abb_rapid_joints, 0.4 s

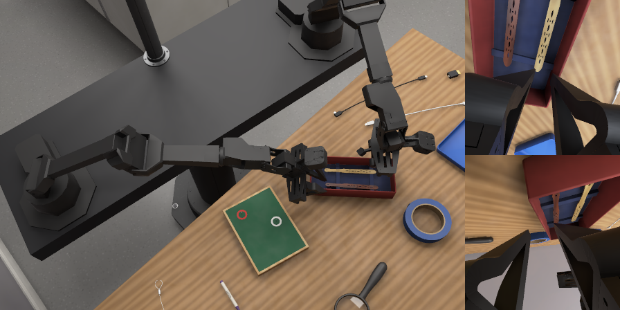R joints 56 61 38 -7 34 9, 482 133 71, 46 57 -68, -78 63 -1, 30. L joints 22 33 79 0 70 73, 509 287 60, -3 1 -100, -78 62 3, 20. Camera 807 -236 1147, -44 18 -88, 55 83 -10
T_ROB_R: MoveAbsJ [56.1,60.6,38.2,-7.0,34.4,8.9], vmax, fine, tool0;
T_ROB_R: g_MoveTo 30.0;
T_ROB_L: MoveAbsJ [22.0,33.3,79.2,0.4,69.5,73.2], vmax, fine, tool0;
T_ROB_L: g_MoveTo 20.0;

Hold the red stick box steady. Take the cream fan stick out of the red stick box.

T_ROB_R: MoveAbsJ [56.2,61.5,40.6,-8.8,30.2,10.4], vmax, fine, tool0;
T_ROB_R: g_MoveTo 0.0;
T_ROB_L: MoveAbsJ [22.6,36.2,79.3,0.1,65.9,73.6], vmax, fine, tool0;
